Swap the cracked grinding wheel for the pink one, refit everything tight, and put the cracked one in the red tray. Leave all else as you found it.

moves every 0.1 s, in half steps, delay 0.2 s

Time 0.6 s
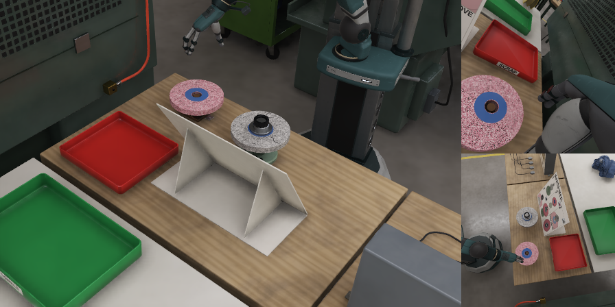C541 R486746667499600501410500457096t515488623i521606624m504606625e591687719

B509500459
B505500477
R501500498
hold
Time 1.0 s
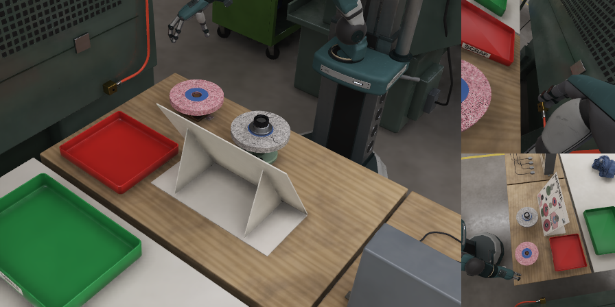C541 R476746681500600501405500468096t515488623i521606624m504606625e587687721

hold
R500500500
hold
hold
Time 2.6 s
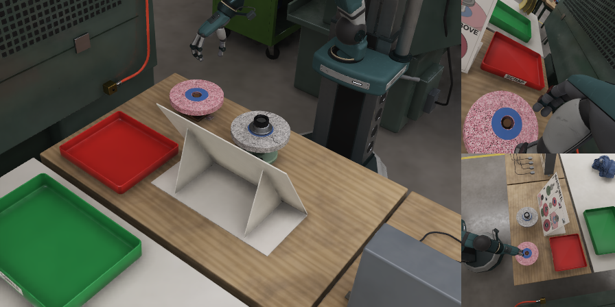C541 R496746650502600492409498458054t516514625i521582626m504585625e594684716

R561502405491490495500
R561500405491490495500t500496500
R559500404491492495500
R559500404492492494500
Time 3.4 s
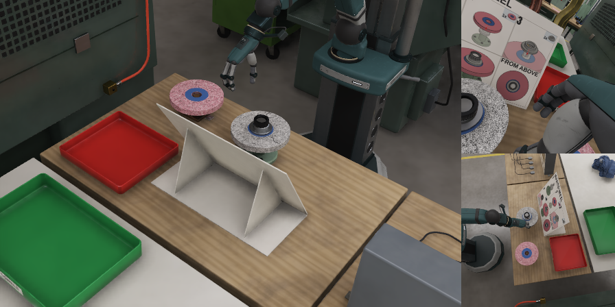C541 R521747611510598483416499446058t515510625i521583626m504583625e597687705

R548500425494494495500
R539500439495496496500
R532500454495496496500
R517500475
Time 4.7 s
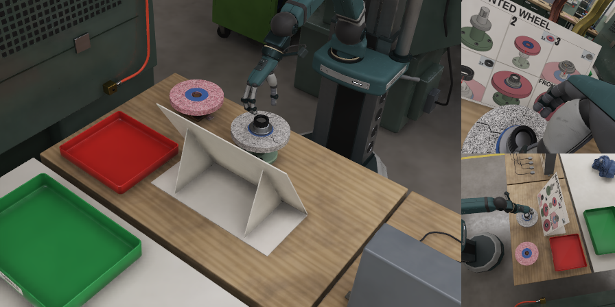C541 R534751590516596478419500442058t515510625i521583626m504583625e597692694

R500536497
R500530500
R500524500
R500514500
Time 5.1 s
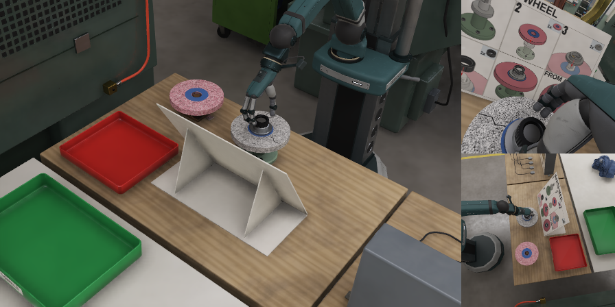C541 R534760589516596478419500441058t515510625i521583626m504583625e595693692

hold
hold
Rt500506500i500494500m500494500
Rt500512500i500488500m500488500
Ri500488500m500488500
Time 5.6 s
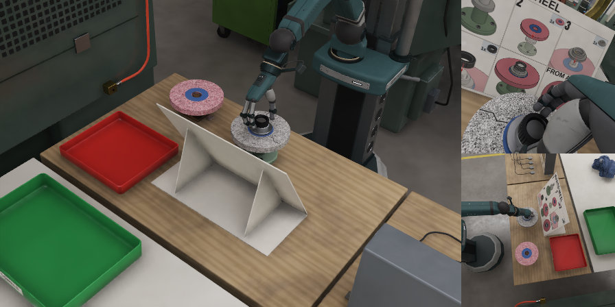C541 R534762589516596478419500441058t515510625i521583626m504583625e595693692

Rt500510500i500494500m500495500
Rt500500499i500499499m500499499
Rt501515497i500490498m500494498
Rt503529491i499480494m500488496
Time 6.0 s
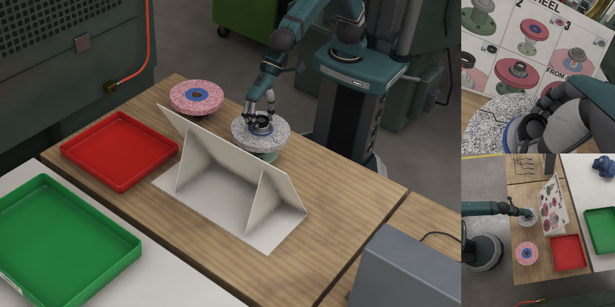C541 R534762589516596478419500441039t515519624i521572625m504574625e595693692

Rt504539486i499474492m500485495
hold
Rt504539485i499474491m501484495
hold
Rt503537487i498475492
Rt503536488i498476493m501485496
Rt503534489i499478493m501486496
Rt503532490i499479494
R499498502t502530491i499481494m500488496
R499498502t502528492i499482495m500488497
Rt502527492m500489497
Ri499483495
hold
Rt502529492i498481495m501488497
R499498502505494504500t502530491i498481494m501488496
R499498502511482509500i499480494
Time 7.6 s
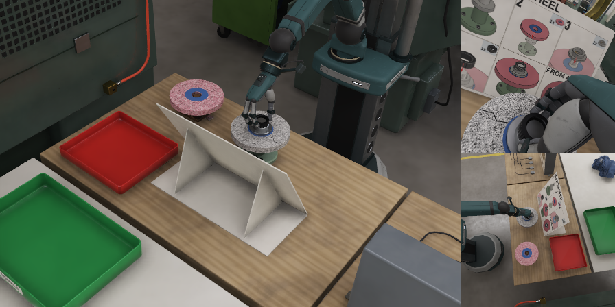C541 R534762589516596478419500441037t515520624i522571625m504574625e595693692

R500496500516474513500
R503496500517472514500
R504498498516470515500t498531490m500489497
R504498498515468517500t495531490
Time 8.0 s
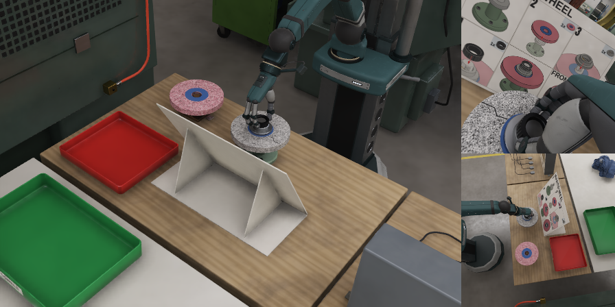C541 R534762589512598487427500432037t520519624i522571625m504572625e595694691

R507498498515468517500
R507498498515468517500t491529491m501491497
R507498498513468518500t489528492i499481495
R507498501512468520500t488528492
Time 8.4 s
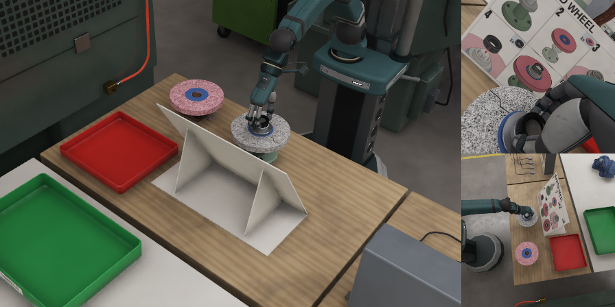C541 R534762589502600498443500418036t524520624i521571625m503571625e594695689

R507500501511468519500t487527492
R507500501509468520500t486526492i499481495
R506502499508468522500t486525492i499482495
R504502501508468522500t487525492
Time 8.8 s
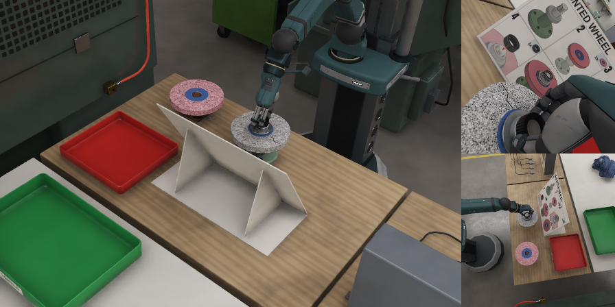C541 R534762589488599505461500408036t522521624i521571625m503572626e595695689

R500502503506474518500t495513497i500491498m501494498
R497500503504486511500t505501500i500501501m500499500
Rt506499500i500504501m499502500
Rt504497500i499505500m499504500
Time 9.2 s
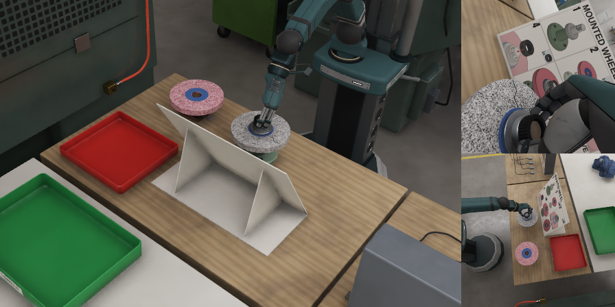C541 R535762589474596505479499402038t516519624i522570625m504573626e597694690

Rt500492500i499510499m500509499
Rt497488500i499514499m500511499
Rt496492500i500509500m501508499
Rt496497500i500503500m500503500
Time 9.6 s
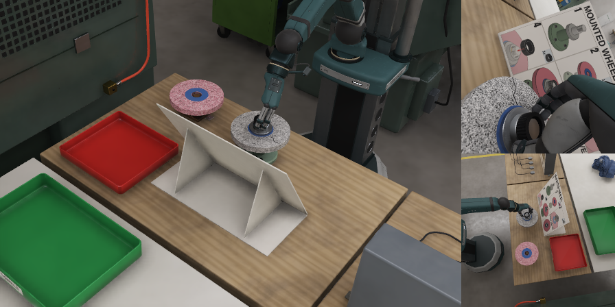C541 R535762589473596505480500402052t520513624i521580625m504580626e596694690

hold
hold
R497500497498506496500
R494498495496514489500
R492498494494520485500
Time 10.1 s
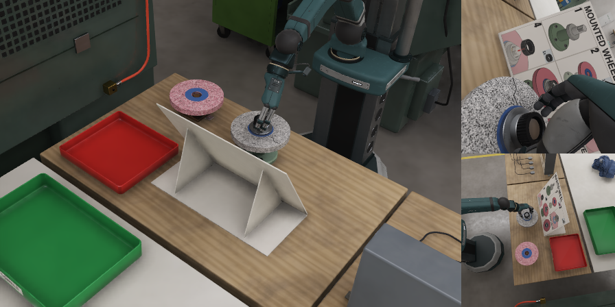C541 R535762589473596505480500402063t516508624i521586625m504586626e596694690

R489498494492526481500
R488498493491530480500
R488500493491530480500
R489500494492528481500
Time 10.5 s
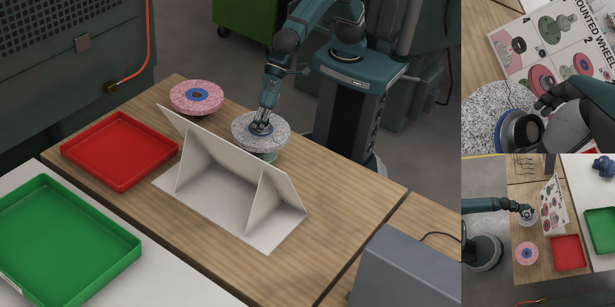C541 R533762588485599504464499407063t516508624i521586625m504586626e594696688

R490500497493524484500
R483500496494520488500t500503500
R469500493497512495500
R459500487498506499500t500506500
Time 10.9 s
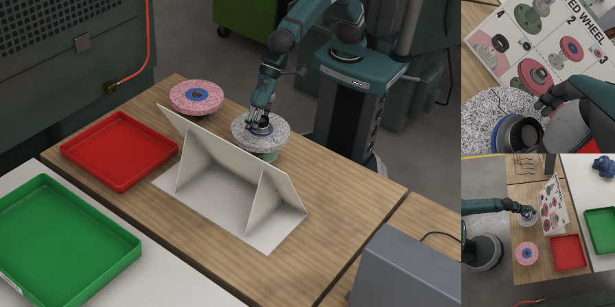C541 R532762587498600501449500414065t514505624i521586625m504586626e593698686

R455500482t499511500
R463500473499502502500t501515501
R476500463500500500500t506516501
R495500462500498500500t510514501
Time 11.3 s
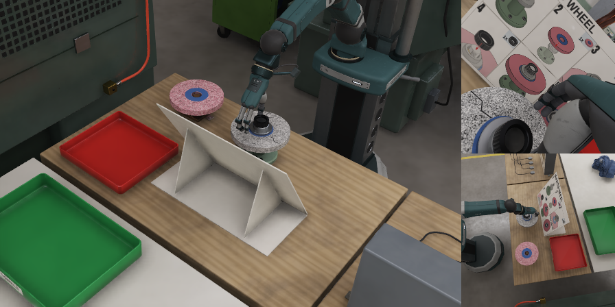C541 R525762586500600500443500418071t510499623i521586625m504585626e589702683

R510502465499496502500t513510500
R523502475499494502500t512504500
R533500485500494500500t509498500
R538500497500494500500t505494501
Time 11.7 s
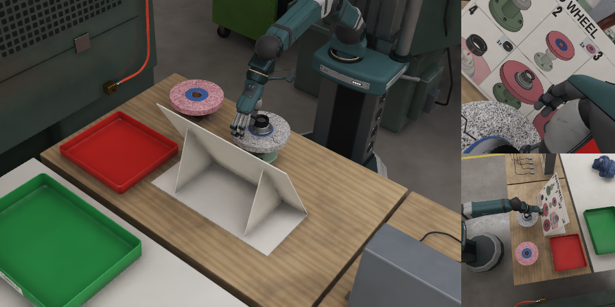C541 R524762578500600500444500417053t512518624i521586625m504586626e586709678

R540500511t502492501
R531500525t499491501
R522500533t497489501
R505500538500502500500t494488500
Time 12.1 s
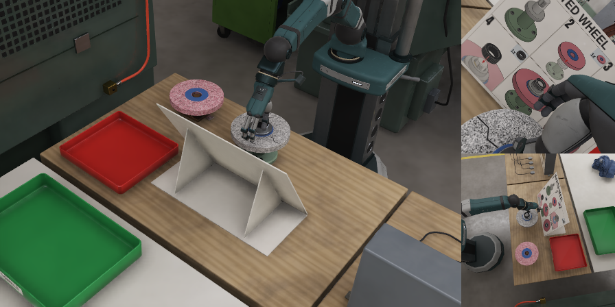C541 R531762577500600500447500415052t522519624i521586625m504586626e589706679

R488500537500504500500t492489500
R473500530502504501500t490492499
R463500517502504501500t489497499
R459500500500504500500t488504500
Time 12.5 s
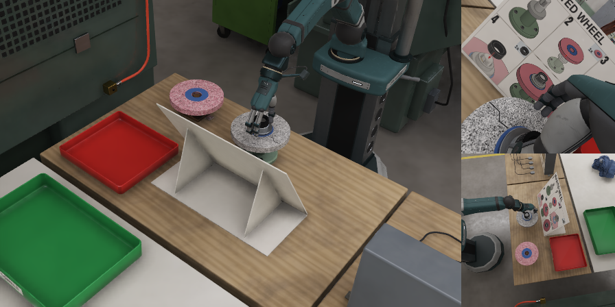C541 R532762584500600500445500416068t524503624i521586625m504585626e592699685

R457500486500504500500t489508500
R465500474t493512500
R478500464499498502500t500513500
R495500462499496502500t505512501
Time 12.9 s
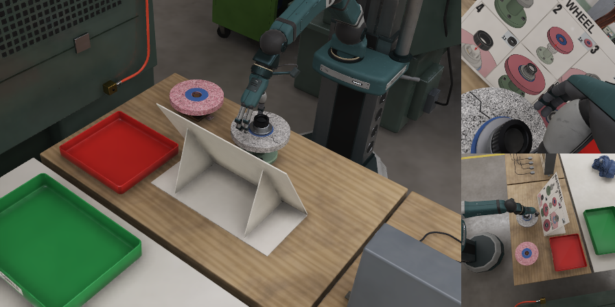C541 R525762585501600500443501418073t510497623i521586625m504585626e589702683

R509500466500496500500t508510501
R524500473500494500500t510507501
R534502484500494500500t511502501
R538502497499494502500t512497501
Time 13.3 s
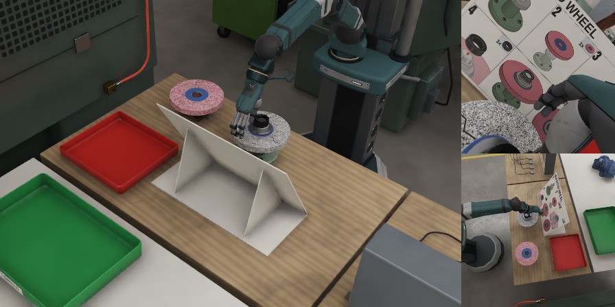C541 R524761578500600500445501417056t506514623i521586625m504586626e586710677

R540504511t510491501
R533504526t507487501
R522504536t502484501
R505504538500502500500t497483501
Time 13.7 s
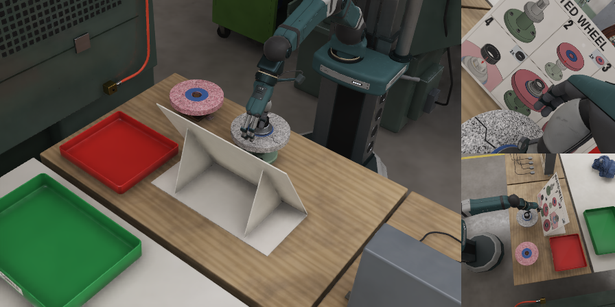C541 R531761576500600500448500415049t519522623i521586625m504585626e589706679

R489500535500504500500t494486500
R483500527t493491500
R487500513t492496500
R495500503500500500500t491502500
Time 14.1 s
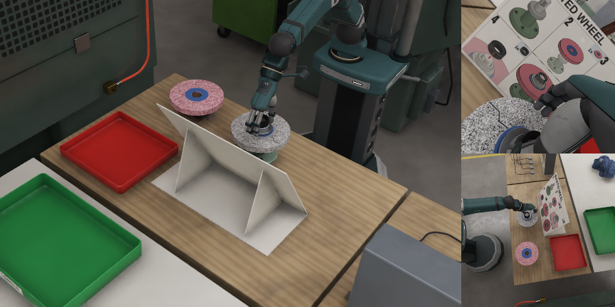C541 R533762583500600500446500416066t525504624i521586625m504585626e592700684

R501500498t491505500
R501500498t491507500
Rt492509500
Rt494510500
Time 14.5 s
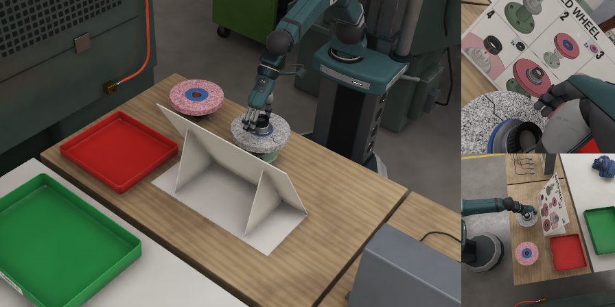C541 R531762585500600500445500416072t518499624i521586625m504585626e592699685

Rt496512500
Rt497513500
Rt499514500
R493498497t499515500
